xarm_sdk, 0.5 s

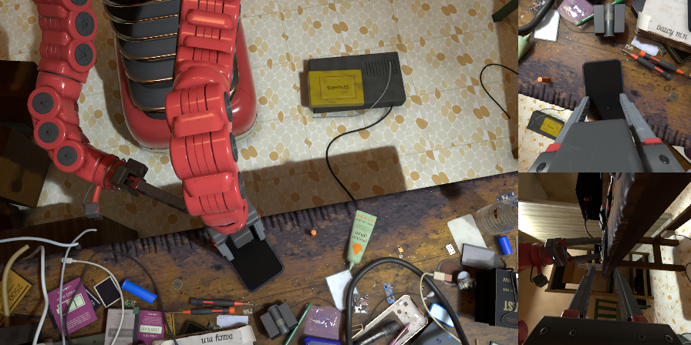R 604 6 6, 57 82 -1, -1 0 -100, 34. L 699 110 30, 25 11 -96, 39 -92 0, 57. Camera 782 123 888, -24 4 -97, 18 98 0
right.set_servo_cartesian([604.2, 6.0, 5.7, -90.3, 0.2, -34.7])
right.set_gripper_position(363)
left.set_servo_cartesian([698.6, 110.0, 29.8, -179.9, -16.1, 22.9])
left.set_gripper_position(606)

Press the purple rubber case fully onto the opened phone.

right.set_servo_cartesian([604.3, 6.1, 5.8, -90.3, 0.2, -34.7])
left.set_servo_cartesian([698.4, 110.2, 22.3, -179.9, -16.0, 22.9])
left.set_gripper_position(487)
